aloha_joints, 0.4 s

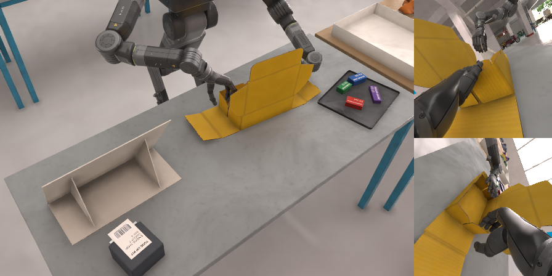R joints 46 51 -56 102 81 -56 -53, 465 -178 127, 29 -2 -96, 9 100 0, 40, tips 15 19 124, 21 74 125, 4 75 125, -13 75 121, -28 77 110. L joints 32 26 -37 53 119 -70 -95, 470 119 14, -1 -60 -80, -19 78 -59, 28, tips 55 -104 74, 26 -141 100, 4 -153 102, -18 -145 97, -41 -128 78. Torso joints 393. Base. Camera 1361 -866 1117, -56 39 -73, 56 83 1
[0.567, 0.459, -0.652, 0.923, 2.079, -1.220, -1.663, 0.29, 0.055, -0.104, 0.074, 0.026, -0.141, 0.100, 0.004, -0.153, 0.102, -0.018, -0.145, 0.097, -0.041, -0.128, 0.078, 0.806, 0.889, -0.973, 1.776, 1.414, -0.976, -0.930, 0.42, 0.015, 0.019, 0.124, 0.021, 0.074, 0.125, 0.004, 0.075, 0.125, -0.013, 0.075, 0.121, -0.028, 0.077, 0.110, 0.393, 0.000, 0.000, 0.000]

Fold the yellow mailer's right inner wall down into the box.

[0.557, 0.450, -0.652, 0.902, 2.077, -1.222, -1.685, 0.32, 0.058, -0.101, 0.077, 0.027, -0.143, 0.097, 0.004, -0.153, 0.101, -0.017, -0.144, 0.098, -0.041, -0.127, 0.077, 0.739, 1.096, -0.910, 1.752, 1.628, -1.031, -0.946, 0.41, 0.015, 0.019, 0.124, 0.021, 0.074, 0.125, 0.004, 0.075, 0.125, -0.013, 0.075, 0.122, -0.028, 0.077, 0.110, 0.393, 0.000, 0.000, 0.000]
